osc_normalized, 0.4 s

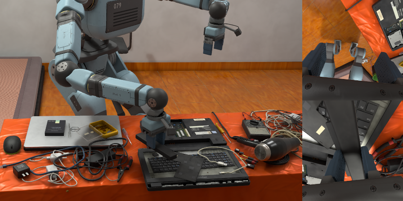R 685 -519 96, 2 4 -100, -26 -96 -4, 34. L 628 -3 319, 0 0 -100, 0 -100 0, 94. Camera 1372 -1628 850, -50 76 -41, 82 56 6

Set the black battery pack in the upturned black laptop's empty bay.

[0.076, 0.290, 0.003, -0.004, 0.003, 0.453, 0.50, 0.000, 0.000, 0.000, 0.000, 0.000, 0.000, -1.00]
